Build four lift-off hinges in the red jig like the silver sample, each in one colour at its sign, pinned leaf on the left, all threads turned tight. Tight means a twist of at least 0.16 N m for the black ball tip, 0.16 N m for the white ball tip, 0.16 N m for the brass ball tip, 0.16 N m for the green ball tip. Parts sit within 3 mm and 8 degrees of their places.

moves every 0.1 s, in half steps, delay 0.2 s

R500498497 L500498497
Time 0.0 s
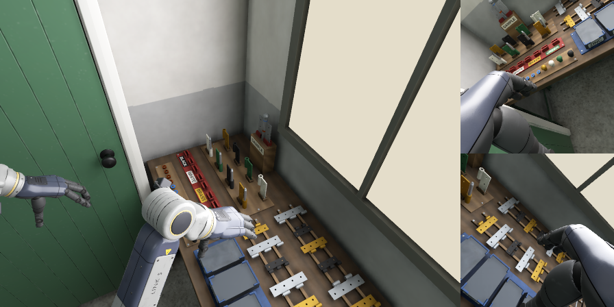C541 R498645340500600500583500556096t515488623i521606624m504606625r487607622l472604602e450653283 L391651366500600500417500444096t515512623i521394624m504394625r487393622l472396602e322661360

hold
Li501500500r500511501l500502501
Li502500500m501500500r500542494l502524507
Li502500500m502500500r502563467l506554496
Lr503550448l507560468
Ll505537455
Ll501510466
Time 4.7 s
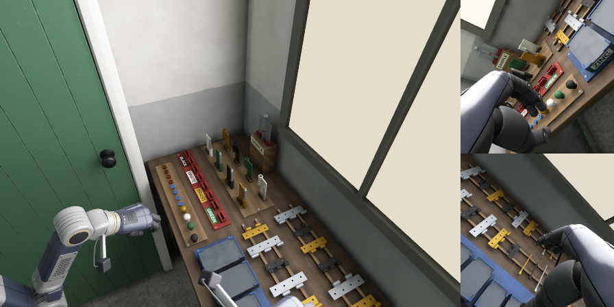C541 R523645292500600500583500556096t515488623i521606624m504606625r487607622l472604602e468660267 L440680370498593537409513460021t515471624i524436625m507435625r490460567l479461559e376698327

L498498499
R497498498
hold
R497498498
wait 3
B504501500
B512502499
L500500500 B522504499
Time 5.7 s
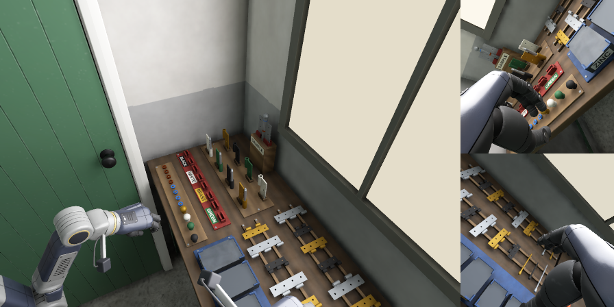C541 R523645292500600500583500556096t515488623i521606624m504606625r487607622l472604602e469660267 L440679370498593537409513460021t515471624i524436625m507435625r490460567l479461559e377698328

B530505498
B537507498
R502500501 B543508497
B548509497
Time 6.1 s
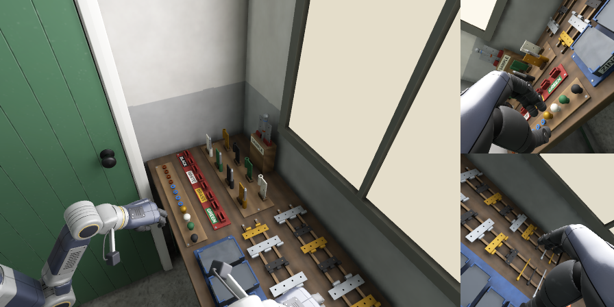C541 R531645298500600500583500556096t515488623i521606624m504606625r487607622l472604602e478660275 L448679377498593537409513461021t515471624i524436625m507435625r490460567l479461559e386698336

B552509497
B554510497
B554510497
B553510497
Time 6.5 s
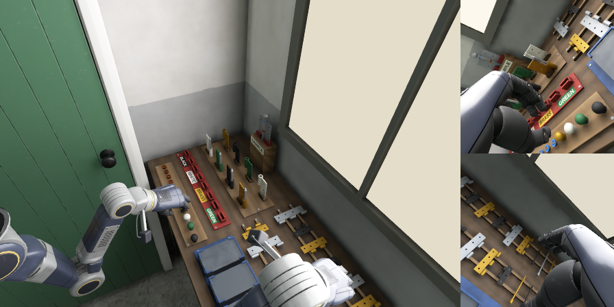C541 R547644312500600500583500555096t515488623i521606624m504606625r487607622l472604602e494660290 L464679392498593537409513462021t515471624i524436625m507435625r490460567l479461559e403698352

B552509497
B548508497
B543507497
B537507498
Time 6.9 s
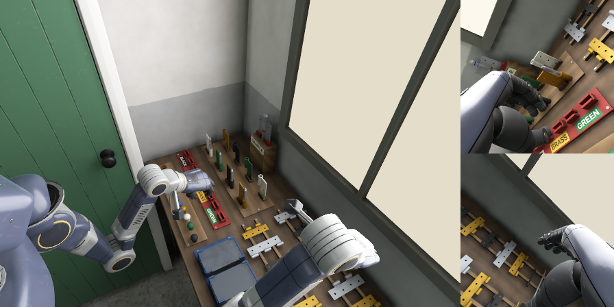C541 R564645328500600500584500554096t515488623i521606624m504606625r487607622l472604602e511660305 L482680408499593537408513462021t515471624i524436625m507435625r490460567l479461559e420698368

B530506499
B522504499
B513502499
hold
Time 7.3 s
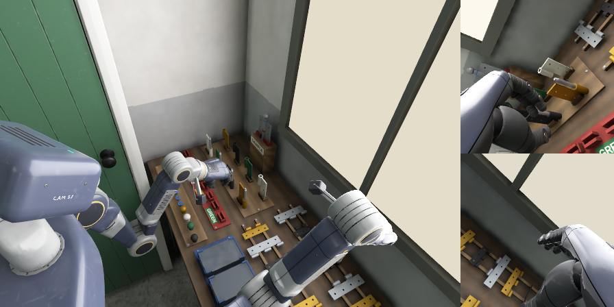C541 R576645337500600500584500554096t515488623i521606624m504606625r487607622l472604602e521660314 L495680418499593537408513463021t515471624i524436625m507435625r490460567l479461559e431698377

hold
hold
hold
hold
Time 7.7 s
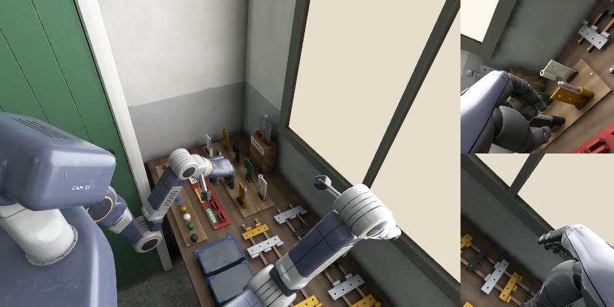C541 R577644338500600500584500554096t515488623i521606624m504606625r487607622l472604602e522660315 L496679419499593537408513463021t515471624i524436625m507435625r490460567l479461559e431698378

hold
hold
hold
hold
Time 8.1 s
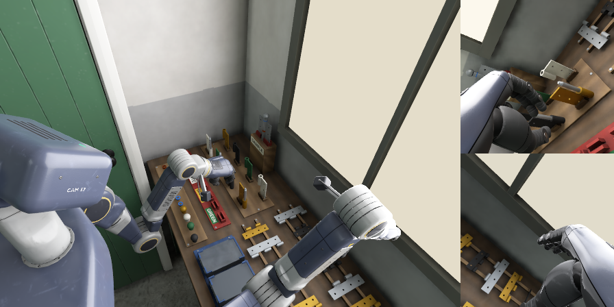C541 R577645338500600500584500554096t515488623i521606624m504606625r487607622l472604602e522660315 L496680419499593537408513463021t515471624i524436625m507435625r490460567l479461559e432698378

Le496498509
Le487496523
Le483492532
Le481490536
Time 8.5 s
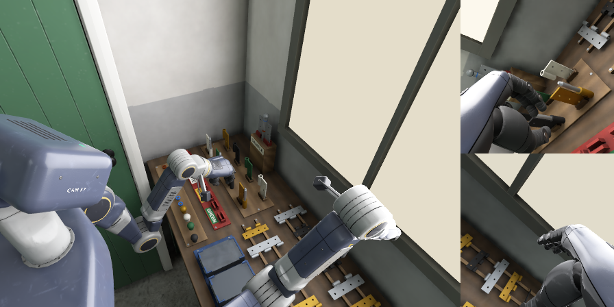C541 R577644338500600500584500554096t515488623i521606624m504606625r487607622l472604602e522660315 L496679419499593537408513463021t515471624i524436625m507435625r490460567l479461559e430697380

Le479488537
Le478486539
Le477484540
Le476482542
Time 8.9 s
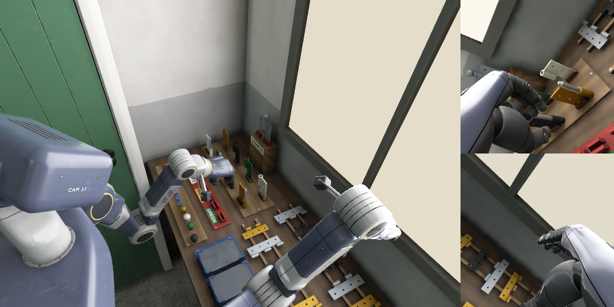C541 R577645338500600500584500554096t515488623i521606624m504606625r487607622l472604602e522660315 L496680419499593537408513463021t515471624i524436625m507435625r490460567l479461559e425695388

Le479482537
hold
hold
hold
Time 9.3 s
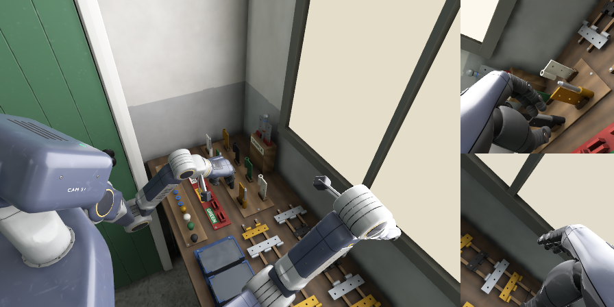C541 R577644338500600500584500554096t515488623i521606624m504606625r487607622l472604602e522660315 L496679419499593537408513463021t515471624i524436625m507435625r490460567l479461559e421692395

L509504502
L521510509499498502500
L540520517498498506500
L556528525497498508500
